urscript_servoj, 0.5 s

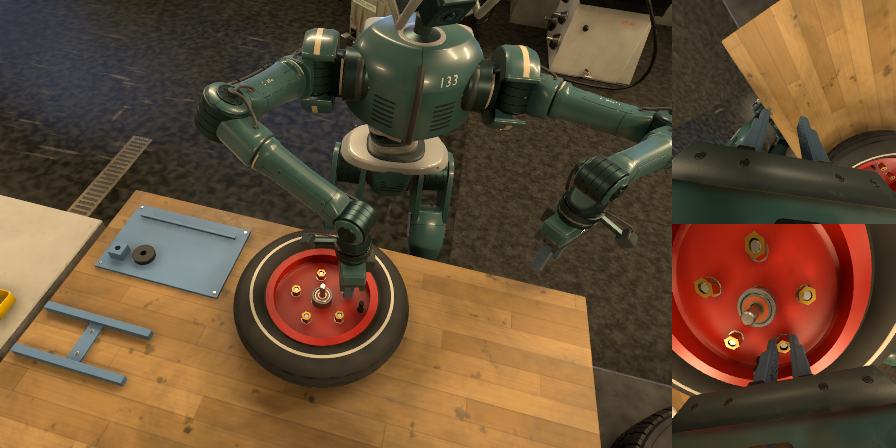R joints 106 27 -117 99 -78 69 149, 456 -106 82, -1 0 -100, -99 -12 1, 16. L joints 100 61 -88 111 -81 98 90, 418 269 195, 0 -1 -100, 63 -78 1, 39. Torso joints 399. Base. Camera 981 -126 894, -65 -2 -76, -8 100 5
servoj([1.8533, 0.4755, -2.0485, 1.7270, -1.3539, 1.2010, 2.5990]) # right
rq_move(217) # right
servoj([1.7535, 1.0593, -1.5356, 1.9353, -1.4065, 1.7103, 1.5734]) # left
rq_move(164) # left
set_torso([0.399])
set_base([0.000, 0.000, 0.0000])

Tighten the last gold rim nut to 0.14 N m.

servoj([1.8351, 0.4822, -2.0236, 1.7267, -1.3717, 1.2213, 2.2917]) # right
rq_move(182) # right
